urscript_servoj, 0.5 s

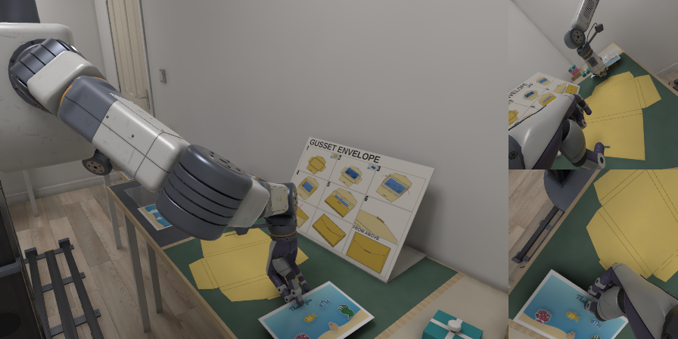R joints 36 63 -68 97 54 -74 -50, 407 -445 33, -2 -75 -66, 2 66 -75, 5, tips 14 33 125, 21 52 126, 4 52 124, -13 54 121, -28 50 109. L joints 23 18 -51 97 57 -51 -35, 438 -82 78, 6 -27 -96, -21 94 -28, 37, tips 15 -11 113, 15 -83 114, 6 -44 74, -10 -40 66, -21 -39 60. Torso joints 808. Base. Camera -2 -882 547, 54 77 -34, 81 -58 -2
servoj([0.6341, 1.1039, -1.1874, 1.6931, 0.9360, -1.2838, -0.8731]) # right
rq_move(243) # right
set_thumb([0.014, 0.033, 0.125]) # right
set_index([0.021, 0.052, 0.126]) # right
set_middle([0.004, 0.052, 0.124]) # right
set_ring([-0.013, 0.054, 0.121]) # right
set_little([-0.028, 0.050, 0.109]) # right
servoj([0.4062, 0.3098, -0.8908, 1.6870, 0.9874, -0.8895, -0.6075]) # left
rq_move(156) # left
set_thumb([0.015, -0.011, 0.113]) # left
set_index([0.015, -0.083, 0.114]) # left
set_middle([0.006, -0.044, 0.074]) # left
set_ring([-0.010, -0.040, 0.066]) # left
set_little([-0.021, -0.039, 0.060]) # left
set_torso([0.808])
set_base([0.000, 0.000, 0.0000])

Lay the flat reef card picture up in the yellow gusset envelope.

servoj([0.6851, 1.0119, -1.2595, 1.7364, 0.7028, -1.5550, -0.7199]) # right
rq_move(255) # right
set_thumb([0.016, 0.051, 0.120]) # right
set_index([0.021, 0.046, 0.123]) # right
set_ring([-0.013, 0.052, 0.121]) # right
set_thumb([0.016, -0.011, 0.113]) # left
set_index([0.014, -0.083, 0.114]) # left
